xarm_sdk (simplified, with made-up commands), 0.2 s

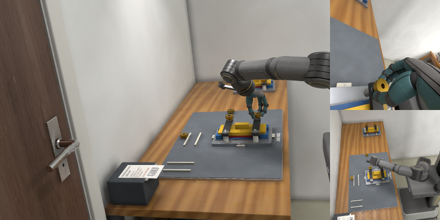R 397 -74 835, -1 -1 -100, -67 -74 1, 21, tips 13 22 104, 20 56 105, 5 56 105. Base. Camera 285 1287 1338, 30 -90 -31, -95 -27 -14
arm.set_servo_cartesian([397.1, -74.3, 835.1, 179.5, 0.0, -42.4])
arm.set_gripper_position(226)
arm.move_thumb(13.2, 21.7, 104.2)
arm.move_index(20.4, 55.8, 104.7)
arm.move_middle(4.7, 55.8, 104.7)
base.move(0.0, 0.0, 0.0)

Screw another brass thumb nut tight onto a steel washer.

arm.set_servo_cartesian([396.1, -73.5, 833.1, 179.5, 0.0, -41.4])
arm.set_gripper_position(72)
arm.move_thumb(13.2, 26.7, 103.2)
arm.move_index(19.4, 53.8, 103.7)
arm.move_middle(4.7, 53.8, 103.7)
base.move(-0.1, -0.1, 0.0)
